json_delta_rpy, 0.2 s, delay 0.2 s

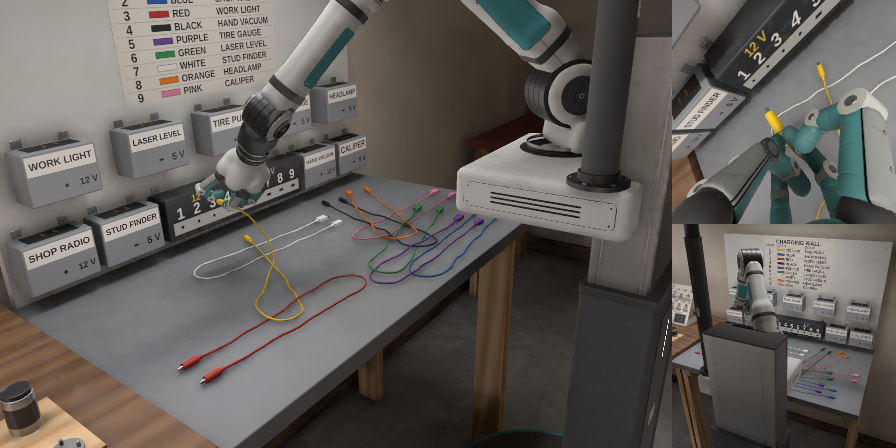R 611 351 148, 61 -6 -79, -78 10 -62, 14, tips 0 28 100, 26 -8 108, 8 -2 143, -8 -2 142, -26 -9 108. Base. Camera -284 1068 526, 60 -71 -36, -77 -63 -5

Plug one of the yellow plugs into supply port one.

{"arm": {"position": {"x": 27.7, "y": -0.1, "z": -24.4}, "rotation": {"roll": 0.0, "pitch": 0.0, "yaw": 0.3}, "grip": 0.07}}
